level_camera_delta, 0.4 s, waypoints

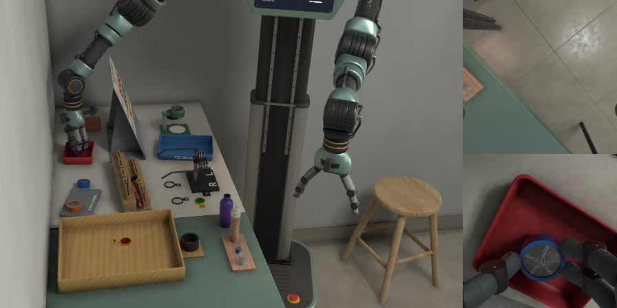R -464 1029 1791, 0 100 0, 65 0 -76, 32, tips 0 -25 145, 12 25 146, -12 25 146. L 283 829 1241, 0 100 0, 87 0 -49, 126, tips 0 75 145, 12 -74 147, -12 -74 147. Base. Camera 1065, 3 50 87, 100 -6 0

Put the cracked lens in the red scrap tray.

R500510499500500500485t500507498i500494499m500494499 L500500500 B500500500
